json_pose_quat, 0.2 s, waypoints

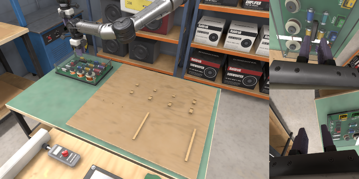R 310 -440 229, 0 0 -100, -21 98 0, 32. L 439 -192 142, 0 0 -100, -98 -21 0, 21. Base. Camera 1074 714 744, -60 -45 -66, -60 80 0
{"right": {"position": [0.310, -0.440, 0.229], "rotation": [0.000, 0.106, -0.994, 0.001], "gripper": 0.032}, "left": {"position": [0.439, -0.192, 0.142], "rotation": [0.001, -0.778, 0.628, -0.001], "gripper": 0.021}, "base": [0.000, 0.000, 0.000]}

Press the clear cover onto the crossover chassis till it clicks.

{"right": {"position": [0.310, -0.440, 0.228]}, "left": {"position": [0.439, -0.191, 0.180], "rotation": [0.001, -0.778, 0.628, 0.000], "gripper": 0.060}}
